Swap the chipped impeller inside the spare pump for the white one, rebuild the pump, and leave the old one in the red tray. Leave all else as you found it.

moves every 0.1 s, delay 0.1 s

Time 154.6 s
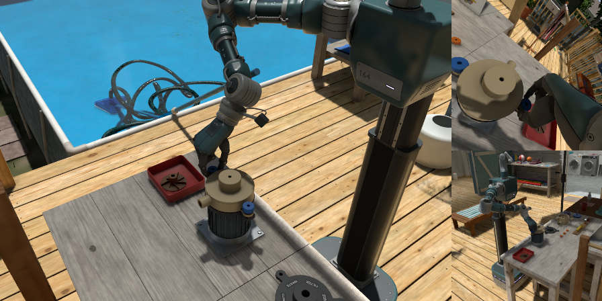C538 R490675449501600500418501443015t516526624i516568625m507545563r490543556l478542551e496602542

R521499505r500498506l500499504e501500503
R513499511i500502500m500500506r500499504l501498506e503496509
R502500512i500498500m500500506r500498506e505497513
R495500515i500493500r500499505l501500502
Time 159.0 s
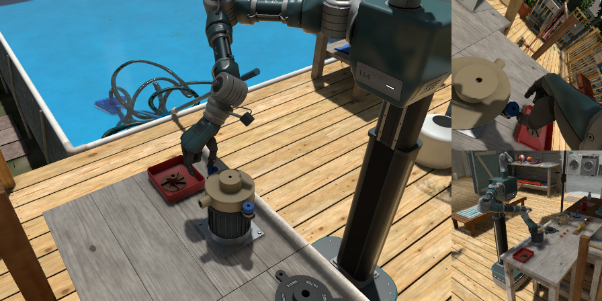C538 R482676450501600501418502443024t512519624i515572625m507544574r490540566l479540559e496601543

R517498487
R520499484t508501501i500501500
R519499484t512504501e495500486
R514499498t514509501
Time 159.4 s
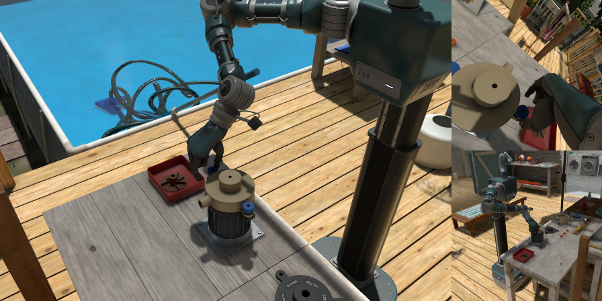C538 R487676446501600500418501443031t508512624i515573625m507544574r490540566l479540559e495602539

R507499516t509510500
R505499519
R503499511t502502500
Rt496498500
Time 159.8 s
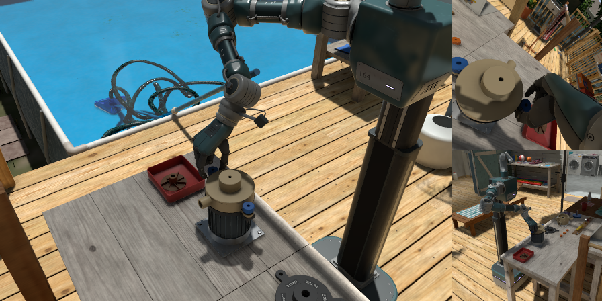C538 R490675449501600500418501443020t520523625i515573625m507544574r490540566l479540559e496601542

R501500499
Rt496498500
hold
R502500501
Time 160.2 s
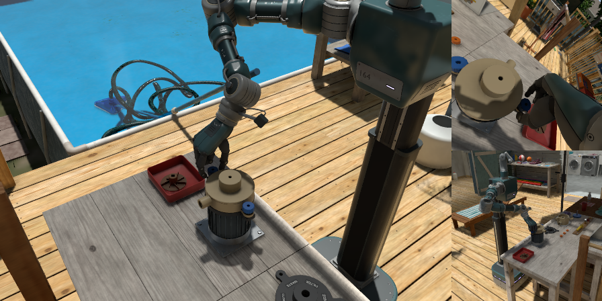C538 R490675449501600500418501443022t516521625i515573625m507544574r490540566l479540559e496601542

R502500501
hold
hold
R505499496
R509498493
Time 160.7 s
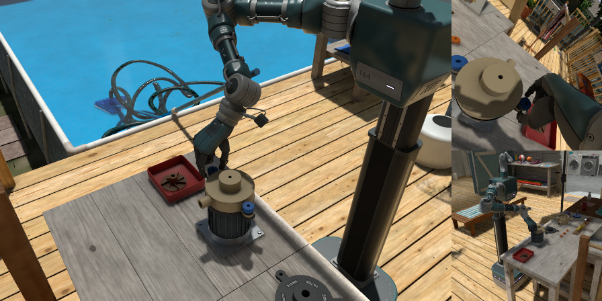C538 R490676450501600500418501443023t515521625i515573625m507544574r490540566l479540559e496601543

R517498497
R521499504
R513500510
R502500512
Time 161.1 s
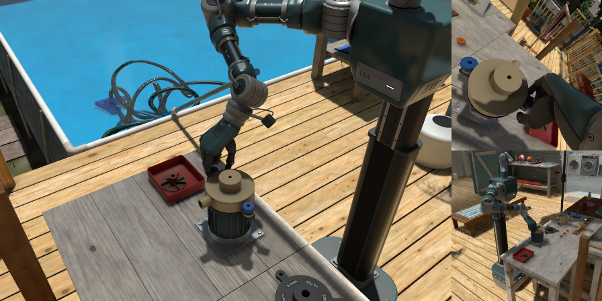C538 R495675449501600500418501443024t515521625i515576625m507544574r490540566l479540559e495602541

R495501516i501492500
R492501520i499490500
R490501522i499487499
R489501517i499482498e506493514
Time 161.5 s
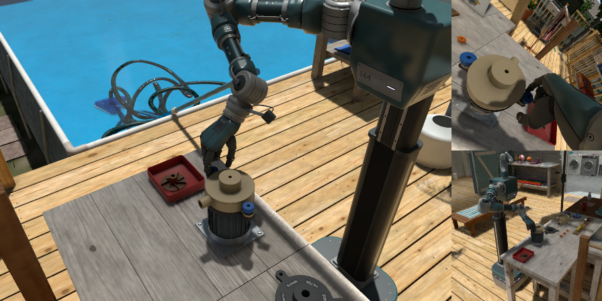C538 R493675453501600500418500442028t515521625i516585626m507544574r490540566l479540559e498602547

R479500497i500485498
R467499478i499498500
R476500472i500505501
R496500479
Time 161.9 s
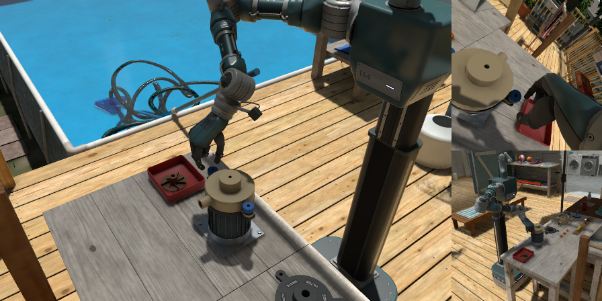C538 R485675455501600500418501443020t515520625i515567625m507544574r490540566l479540559e498600547

R512499486
R517498487
R519499484t508501500
R520499484t512503500
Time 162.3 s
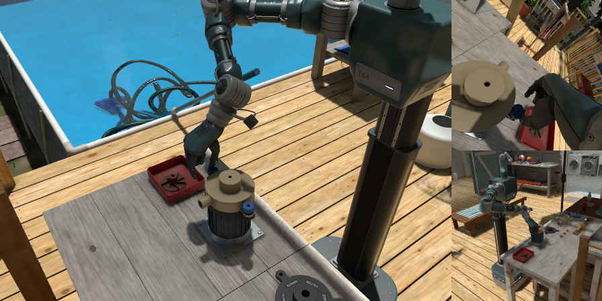C538 R484675448501600501418501443025t506518624i515572626m507544574r490540566l479540559e495601541

R527499499t514508500e500500499
R530500518
R522499523t509503500
R508500519t502501500
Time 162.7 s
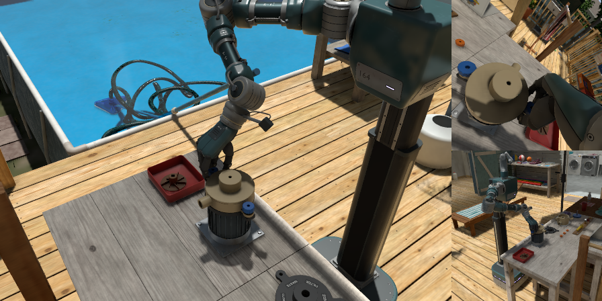C538 R493675447501600500418501443024t517521624i515577626m507544574r490540566l479540559e495602539

R497500516t497499500
R492501519t496498500i499491498
R490501522t497498500i499488498
R489501519i498484498
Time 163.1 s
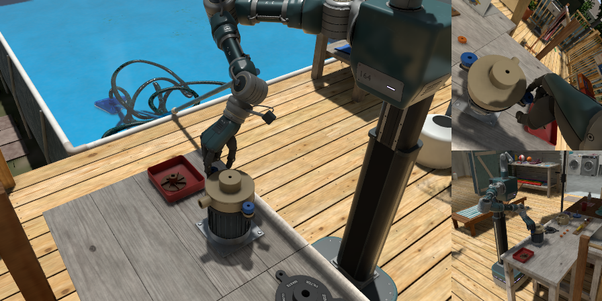C538 R494675453501600500418500442028t517521624i517584626m507544574r490540566l479540559e497601546

R479499499t499500500i500485498
R467499479i499497500e491497482
R477500473i500503501e489496478
R496500480i500505501
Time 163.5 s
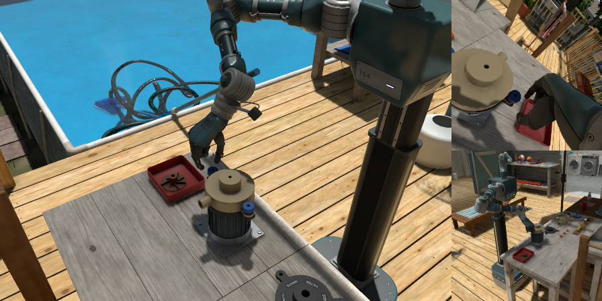C538 R484675455501600500418501443021t515520624i515568624m507544574r490540566l479540559e498601547

R512499486
R517498487
R519498484t508501501
R520498484t511504501
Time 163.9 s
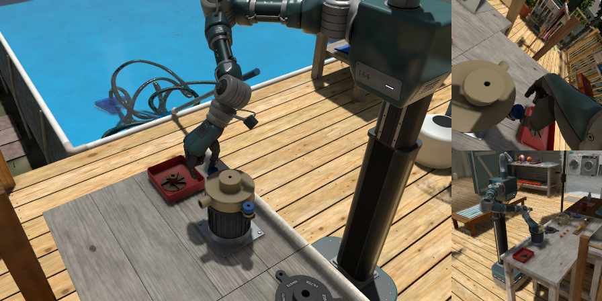C538 R484676448501600501418501443026t506517624i515573625m507544574r490540566l479540559e495601541

R526499499t513508500
R530500518t507508499
R523500524t509504500
R508499519t502503500e507497518
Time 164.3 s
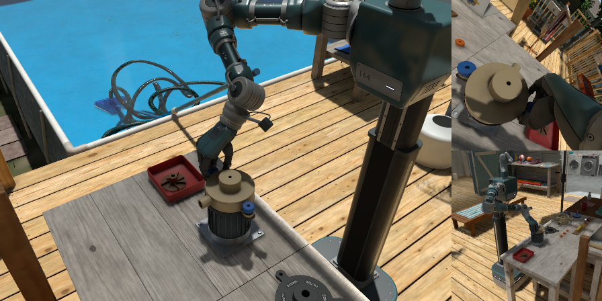C538 R493675447501600500418501443024t516521624i514576625m507544574r490540566l479540559e495602540

R496500516t498511498i502484498m500500499r500500498l500500499e507495518
R492501519t498522494i502469493m500500497r500500497l500500497e509496522
R490501523t500530488i503458486r500500497e510496522
R490501521t501522491m500500497r500500497l501500498
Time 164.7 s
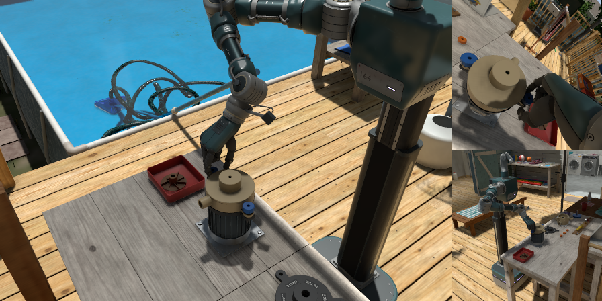C538 R492675453500600500418500442008t517538620i517579626m507544572r490540564l479540557e498601548

R483500502t497476506i498498500m499500503r500500502l500499502
R472498480r500500502
R477500472t498476507i495517504m500500503r500501503l500500502
R495501478i497506500r500500502l500500501
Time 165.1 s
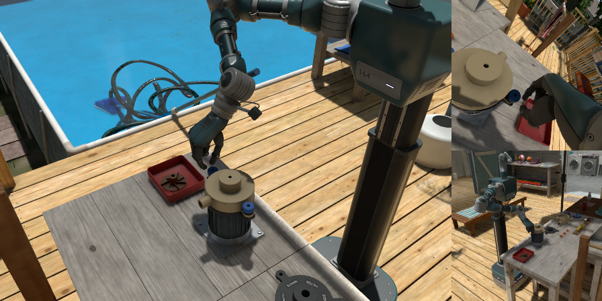C538 R485675455501600500418501443012t515529623i518567625m506544573r490540564l478539558e498600547

R510500486
R517499488t504500500i499500500
R519499485t509501500e495502484
R521499485t512503500e495500487
